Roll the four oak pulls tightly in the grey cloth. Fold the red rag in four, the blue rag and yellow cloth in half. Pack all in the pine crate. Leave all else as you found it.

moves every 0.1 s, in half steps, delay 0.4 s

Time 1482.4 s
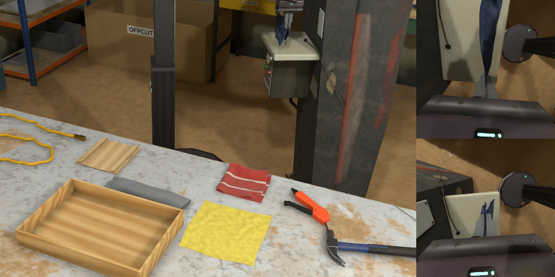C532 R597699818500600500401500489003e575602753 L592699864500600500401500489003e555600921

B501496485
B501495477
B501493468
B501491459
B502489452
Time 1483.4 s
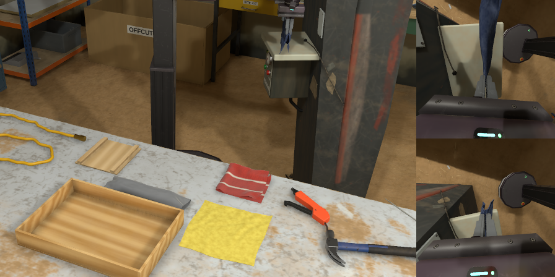C532 R595699795500600500400500505003e565602736 L598699841500600500400500505003e568600906

B502483423
B502482421
B502482419
B502482419
B502482420
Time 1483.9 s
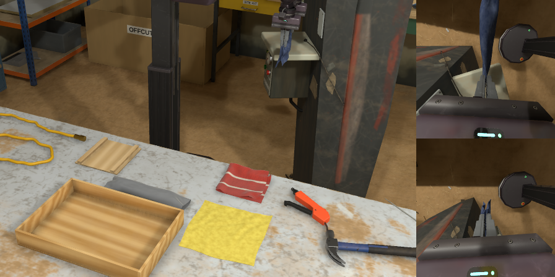C532 R584699757500600500405500532003e540602709 L598699800500600500405500532003e587600872

B502482422
B502483425
B502484429
B502485434
B502486439
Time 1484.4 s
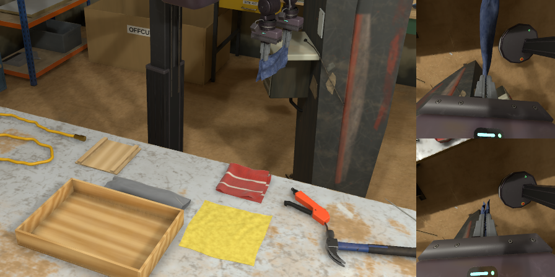C532 R559699719500600500419500559003e502602687 L586699756500600500419500559003e597600828

B502487445
B501489452
R500498504500500502500 B501491459
B501493467
B501495476
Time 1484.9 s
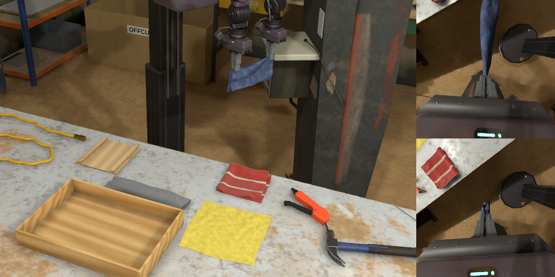C532 R527699692501600500438500579003e460602677 L564699721500600500438500579003e593600783

B501497485
B501498493
B502500495
B506503490
B512506481
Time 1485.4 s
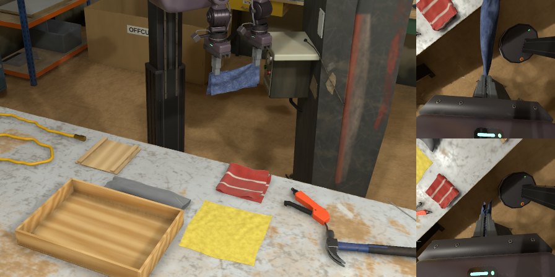C532 R513699685500600500448500585003e445602677 L552699708500600500448500585003e588600767

B517508473
R502502496 B522510465
B527512458
B532514451
B536515445
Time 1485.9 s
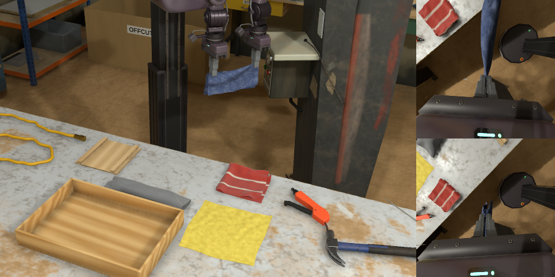C532 R511699680500600500453500588003e443602676 L551699702500600500453500588003e591600757

B539516439
B541517435
B544518431
B546518429
B547518427
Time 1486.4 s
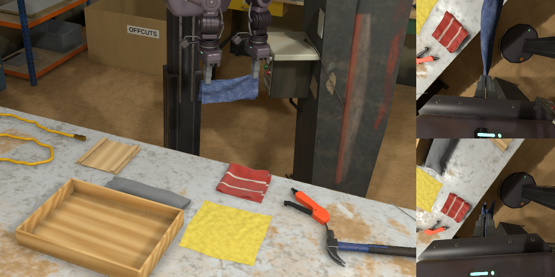C532 R504699662500600500470500596003e436602671 L548699676500600500471500596003e597600723

B547519426
B547519426
B546519428
B545518431
B543517434
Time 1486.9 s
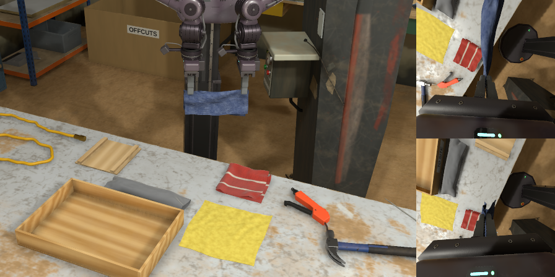C532 R488699641500600500498500600003e424602669 L534699642500600500498500600003e594600674

B540516437
B536515442
B533514448
B529513455
B524511462
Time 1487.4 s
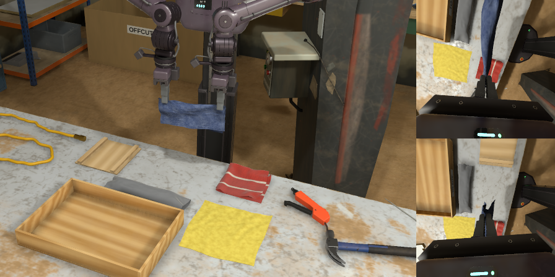C532 R467699625500600500524500597003e413602668 L512699614500600500524500597003e578600630

B519509469
B514506477
B509504486
B504502494
hold
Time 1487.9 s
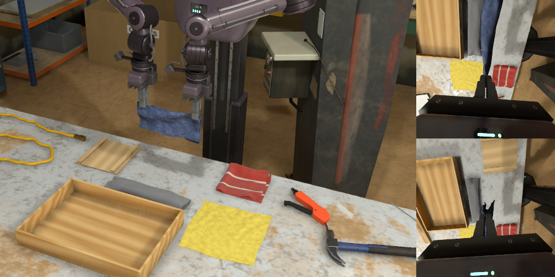C532 R453699618500600500539500592003e406602670 L495699600500600500540500592003e563600605

hold
hold
hold
hold
hold
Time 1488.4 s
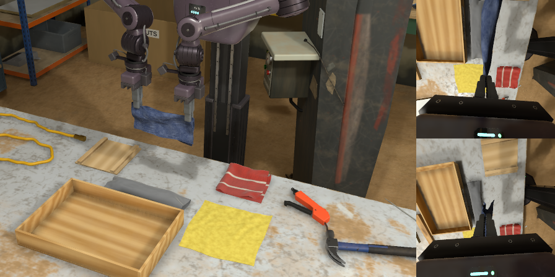C532 R450699618500600500542500591003e405602670 L492699599500600500542500591003e560600601

hold
hold
hold
hold
hold
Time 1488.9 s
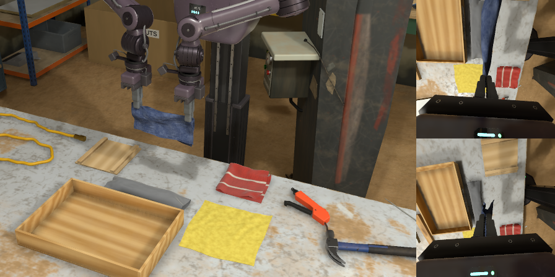C532 R450699618500600500542500591003e406602670 L492699598500600500542500591003e560600601

R500502502 L500502502
R500512502e504514496 L500512502e496514500
R500522502e504526496 L502522502e496526500
R502532502e502536498 L502532502e498536500
R502540502e502544496 L500540502e496544498
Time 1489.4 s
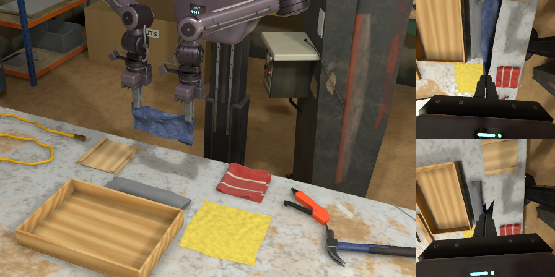C532 R450699618500600500542500591003e406603670 L492699599500600500542500591003e560600601

R500550504e501550494 L500552502e494550497
R500544502e502542496 L500544502e494542499
R500538502e504538498 L502536504e496538500
R502538502e504542498 L502538504e498542500
R502540504e502546498 L502542502e496546500
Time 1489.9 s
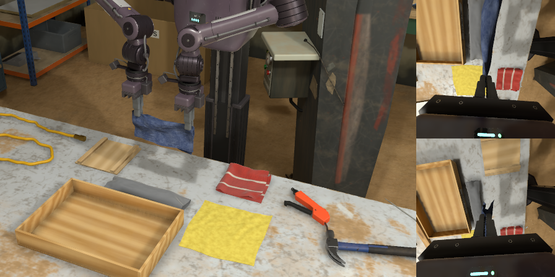C532 R450710618500600501542500591003e406612670 L492710598500600500542500591003e560610600

R500540502e502546498 L502540502e496546500
R500544502e502546496 L500542502e496546498
R500538502e502540496 L500538502e496540498
R500532502e504534498 L500532502e496536500
R502534502e504538498 L502534504e498538500
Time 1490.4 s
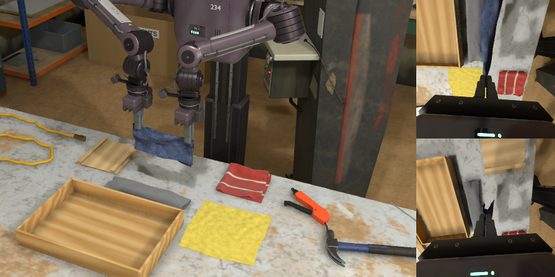C532 R450721618500600500542500591003e406624670 L492721599500600500542500591003e560622601

R502536504e502542498 L502538504e498542500
R500538502e502544498 L502540502e496542500
R500542502e502546498 L500542500e496544500
R500544502e502546496 L500542502e496546498
R500536502e502540496 L500536502e498542498
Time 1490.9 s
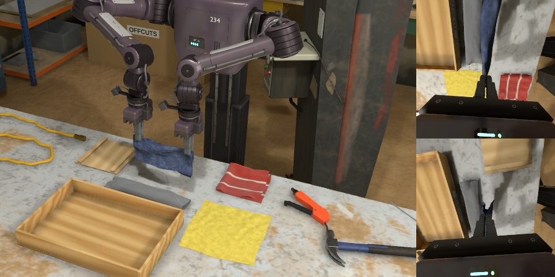C532 R450732618500600500542500591003e406635670 L492732599500600500542500591003e560632601

R500532502e504534498 L502532502e498536500
R502526502e502534500 L502526502e498534502
R502516502e502526500 L502516504e498526502
hold
L500500502
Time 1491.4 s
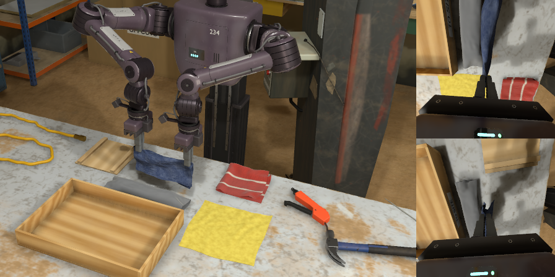C532 R450743618500600500542500591003e406645670 L492743598500600500542500591003e560643601

R500500504
hold
hold
hold
hold
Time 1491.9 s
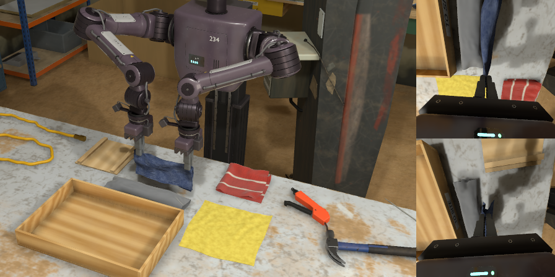C532 R450745618500600500542500591003e406648670 L492745599500600500542500591003e560646601

hold
hold
hold
hold
R511502527500498500500 L512502531500498500500
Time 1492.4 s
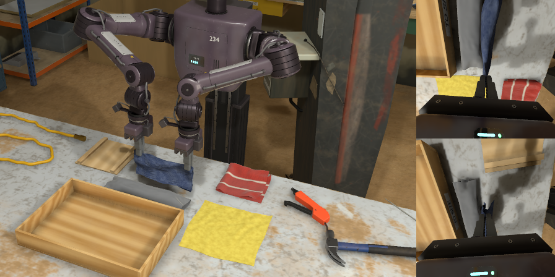C532 R450745618500600500542500591003e406649670 L492745599500600500542500591003e560646601

R522504554 L523504558
R526504565500498500500 L528504571500498500500
R526504565500496500500 L530504571500496500500
R525506564500496500500 L530506567500496500500
R525506562500496500500e491504509 L528506565500496500500
R525506562e495500507 L526506567
R525508562500498500500e494502505 L526508565500496500500
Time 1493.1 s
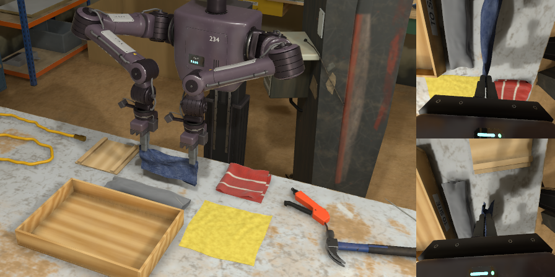C532 R454746629500600500540500592003e403649673 L496746610500600500540500592003e563647601

R522522554 L523522556
R514538537502498500500 L517538538502500498500
R500548502506498497500 L502548504508500497500
R489550471511500495500 L489550471512500497500
R485542461515500494500 L485542459515500494500
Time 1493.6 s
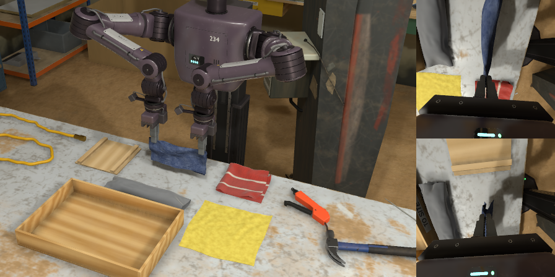C532 R461748645500600500537500593003e401650675 L503748628499600499537501593003e565649600

R485530461517500494500 L485530461517500494500
R486522463517500492500 L486522463517500494500e480510500
R486522465517500492500e523510473 L486522465517500494500
R486524465517502494500e530512466 L484522466517500494500
R486524463517500494500 L486524465517500494500
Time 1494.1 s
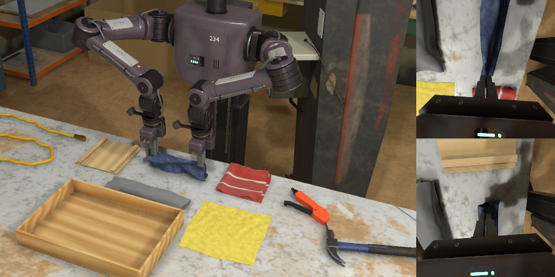C532 R460761642504599510536490593003e402658672 L502761624504599510536490593003e562657599

R486524465517500494500 L488524463517500492500
R484524464515500494500 L486526463515500492500
R483530456511500495500 L481530456511500495500
R480536452508500497500 L480534452508500497500
R486522469 L488522469504500500500
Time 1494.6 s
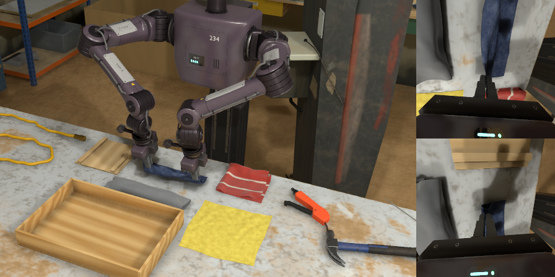C532 R455768631510596527535471589003e409662664 L498767614510596527535472589003e555660599

R497506490500500500500
hold
hold
hold
L500500500
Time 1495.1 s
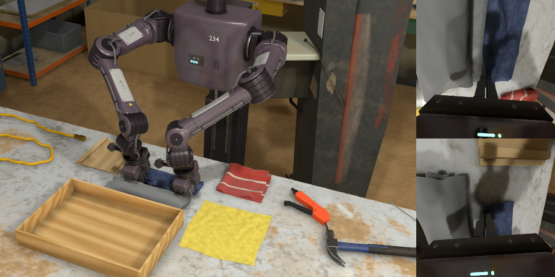C532 R451775621514593535534463586003e420668656 L494775604514593535534462586003e543667600

hold
R498500502
R500498502
R500498502
hold
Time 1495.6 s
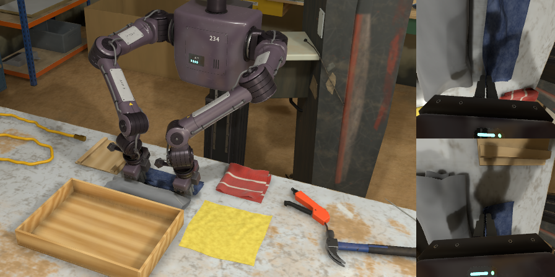C532 R451775621514593535534463586003e420668656 L494775604513593534534463586003e544666600

hold
R500500502500500500490 L500500502500500500490
R500502500500500500517 L500502500500500500517
hold
L502500502
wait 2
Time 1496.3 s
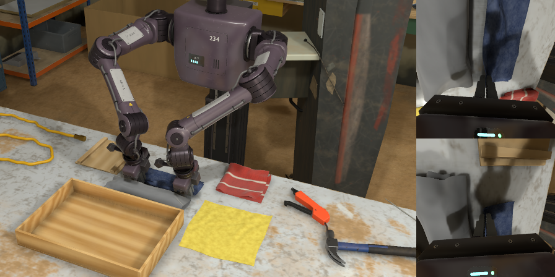C532 R451775620514593535534463586003e420669656 L494775604513593534534463586003e543667600

hold
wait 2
L500496502
R500488500 L500488498
R498476496498500500500 L499478494498500500500
R495472493496500502500 L499472494
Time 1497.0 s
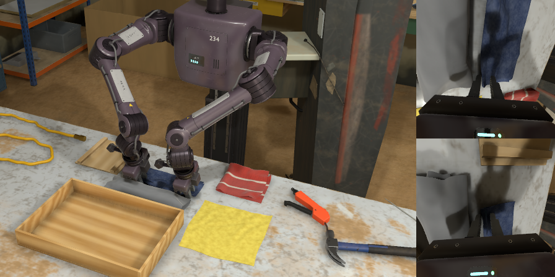C532 R451775620514593535534463586020e420669656 L494775604513593535534463586020e543667600

R495472493496500502500 L497472494496500500500
R497472494 L497472492496500502500
R499470494496500500516 L501470492496500502516
R509452491487500506500 L515452488489500505500
R521434490479500508500e480452518 L528434485479500508500
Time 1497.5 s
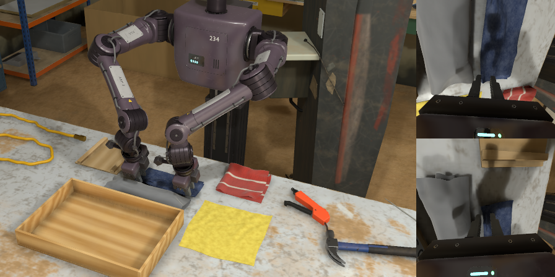C532 R450770618513594533534465587020e419665656 L493770602513594533534465587020e544663600

R527426489475500511500 L537426486475500509500
R531430490475500511500 L543430487475500509500
R549450488483500506500 L556450483481500506500
R569474486490500503500 L573476486488500503500
R579486485492500503500 L583488484492500503500
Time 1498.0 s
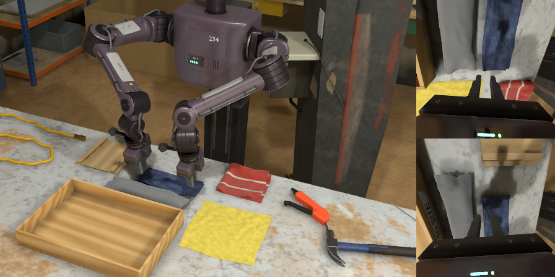C532 R453756615507598519536479591036e414655660 L498756598508598519536479591031e558653599

R581488487492500503500 L585486486492500503500
R581486489490498503500e555492470 L583484490492498503500
R581484491490498503500 L583484490492498503500
R579484491490500503500 L583484490492500503500
R571486490492500503500e558490477 L576486491492500503500e575504540
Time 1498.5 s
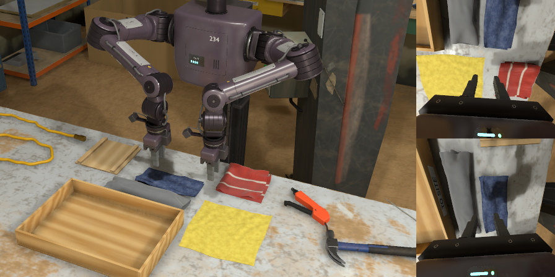C532 R471748611503600508537492593036e421652656 L517748593503600507537493593036e582647603

R544490495e541488487 L544492495
R512496499498500500500 L512496499
hold
hold
hold
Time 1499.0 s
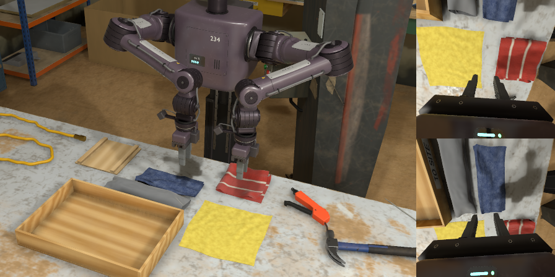C532 R490744608500600501536499593036e434650651 L537744591499600500536500593036e601648612

L502498504
R505496506 L504498504
hold
L500496502
hold
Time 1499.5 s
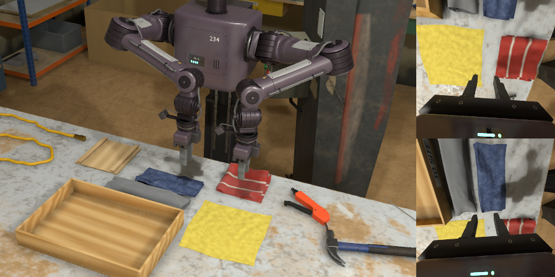C532 R490744608500600500536500593036e435649650 L537744590500600500536500593036e602648613

L498498502
hold
B502501500
B510506502
B521512503
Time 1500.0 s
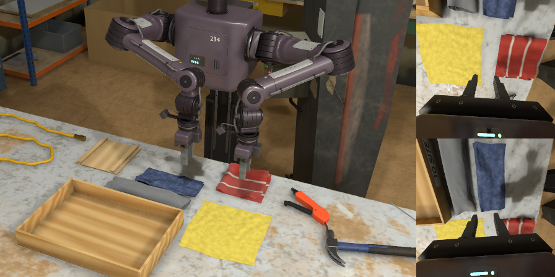C532 R491744608500600500536500593036e435649651 L538744590500600500536500593036e603648613

B531518505
B537522506
B541524507
B542525507
B540524506
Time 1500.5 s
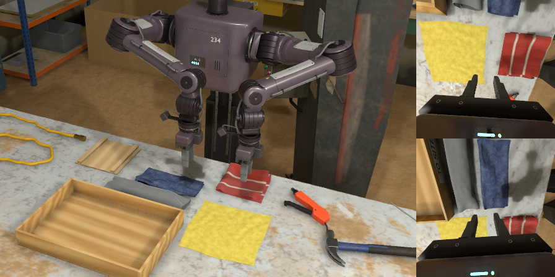C532 R492744600500600500535500594036e437649640 L539744582500600500535500594036e604648604

B535520505
B527515504
B517510503
hold
hold
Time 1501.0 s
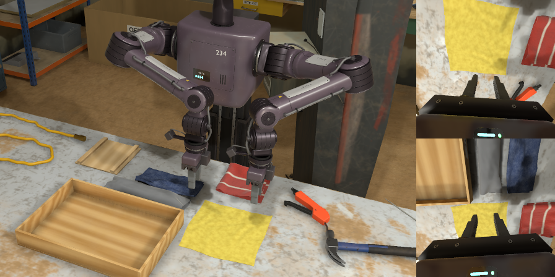C532 R498744575500600500533500594036e441649618 L545744558500600501533500594036e609648585

hold
hold
hold
hold
hold
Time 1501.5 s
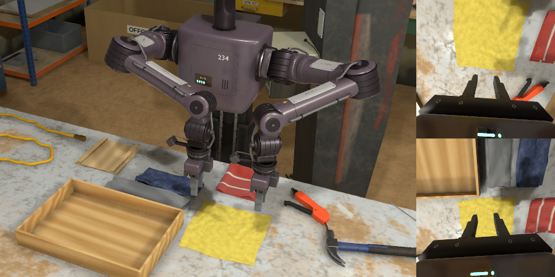C532 R500744569500600500532500595036e442649608 L547744553500600500532500595036e611648577

hold
hold
hold
R500530502 L500530502
R500564500 L500564500
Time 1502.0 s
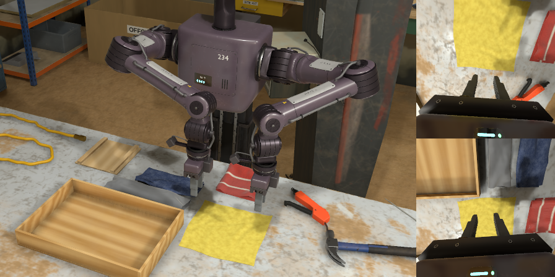C532 R500744568500600500532500595036e443649608 L547744552500600500532500595036e611648577

R500578500 L502576498e488542481
R498574500 L502574498e494552485
R498572504 L502572502e492556487
R500570504 L500570504498502500500e491556489
R500566504 L500566504
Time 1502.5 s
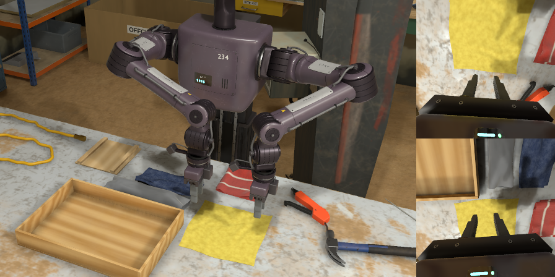C532 R500753568500600500532500595036e444653607 L547753552500600500532500595036e610651575

R498558502 L498558502
R498542502 L498540502
R498526502 L500524502
R500510502 L500510502
hold
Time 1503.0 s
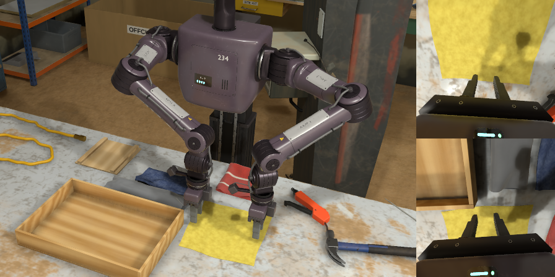C532 R500774568500600500532500595036e447667605 L547774551500600500533500594036e607666571

hold
hold
R498502502500500500496 L500504504500500500496
Re504500500
hold
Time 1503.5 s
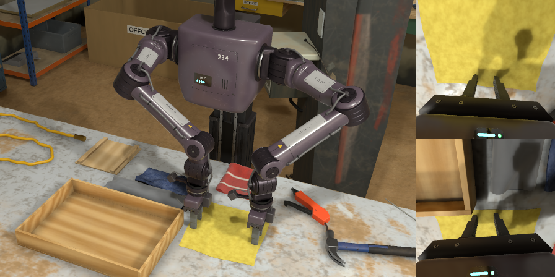C532 R500777568500600500532500595036e448669605 L547777551500600500533500594036e606667571

R500504504500500498497
L500504504500500500497
R498502504500500500500
hold
hold
R498504502500500500496 L500504502500498500496
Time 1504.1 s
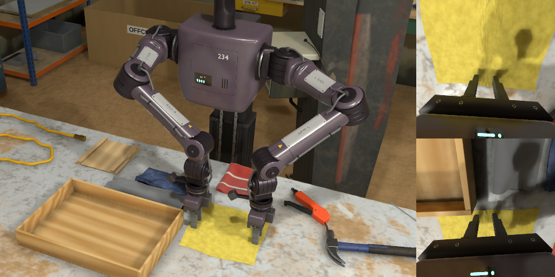C532 R500777568500600500532500595030e448669605 L547777551500600499533500594029e606667571

hold
R498502502500500500497 L500504502500500500497
hold
R498504502500500500496 L500504504500500500496
hold
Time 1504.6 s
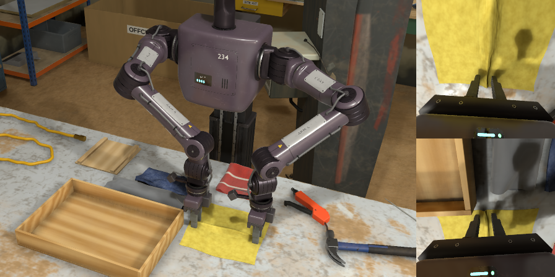C532 R500777568500600500532500595026e448669605 L548777551500600499533500595025e606667571

R498502504500500500497 L500504504500500500497
hold
hold
R498504504500500500496 L500504504500500500496
hold
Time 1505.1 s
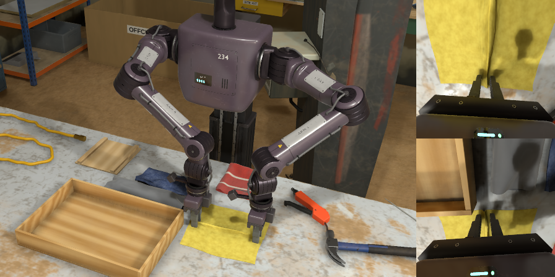C532 R500777567500600500532500595016e448669605 L548777551500600499533501594016e606667571

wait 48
R498504502500500500497 L500504502502500500497
hold
hold
hold
R498504504500500500497
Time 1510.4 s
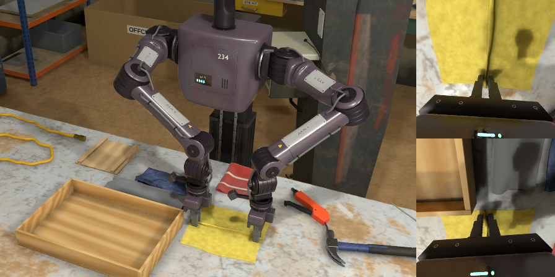C532 R500777568500600500532500595012e448669605 L548777551500600499533501594012e606667571

L500504504500500500497
R498504504500500500497
L500504504500500500497
hold
hold
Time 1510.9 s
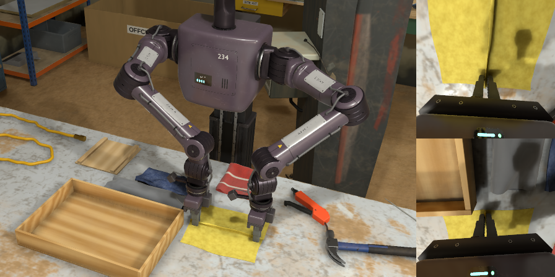C532 R500777568500600500532500595004e448669605 L547777551500600500533500594004e606667571

hold
R498504502500500500506
L500504502500498500506
hold
hold
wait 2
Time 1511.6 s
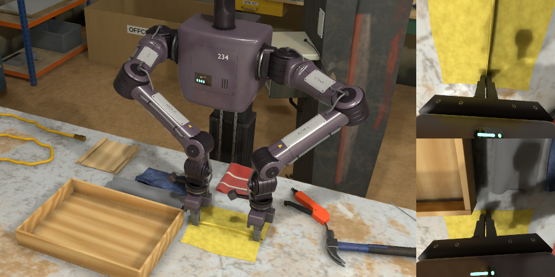C532 R500777567500600499532500595002e448669605 L547777551500600499533501594002e606667571

hold
R498482502 L500482502
R498460502 L500460500
R496444496e492462501 L495444494
R493436491500502500500 L493436491500502500500
R492434487 L492432487
